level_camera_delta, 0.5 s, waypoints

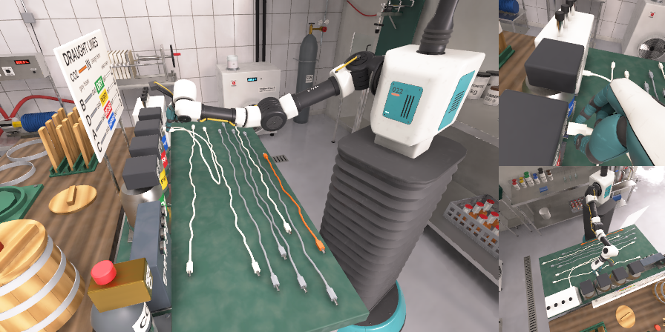R -335 431 926, -47 88 -6, -12 0 99, 3, tips 8 33 123, 16 59 125, 7 45 63, -10 43 56, -22 42 50. Base. Camera 1444, 0 56 83, 100 1 0

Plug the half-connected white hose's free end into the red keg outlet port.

R500500501500499501497t502506498i501494498m500500500r500500500l501499501 B500499500
